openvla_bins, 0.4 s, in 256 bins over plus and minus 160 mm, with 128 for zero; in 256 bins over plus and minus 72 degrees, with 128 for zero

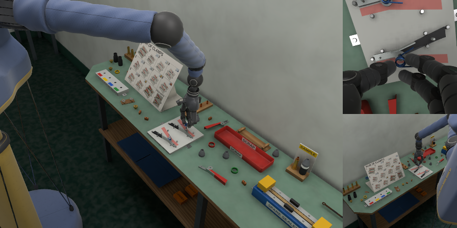R 88 45 1689, -10 80 59, -36 -58 73, 8, tips 0 -17 176, 15 17 178, -15 8 177. Base. Camera 1163, 2 -78 -63

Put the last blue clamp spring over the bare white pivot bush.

128 127 129 128 128 128 6 128 128 128 128 128 128 128 128 128 128 128 128
